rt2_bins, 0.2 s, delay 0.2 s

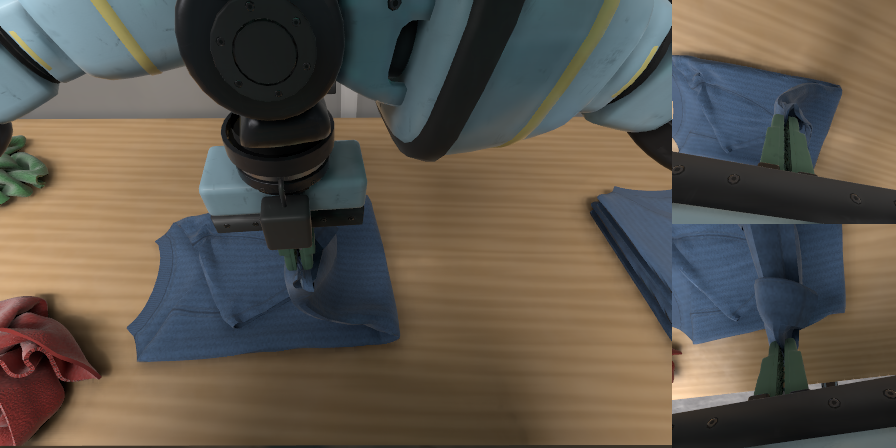R 373 37 991, 0 1 -100, 8 -100 -1, 4. L 564 57 993, 4 0 -100, 7 -100 0, 3. Base. Head 0 52. Camera 204 1 1258, 62 0 -79, 0 -100 0

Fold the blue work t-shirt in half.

0 128 128 128 128 128 128 252 128 128 128 128 128 128 251 128 128 128 128 128
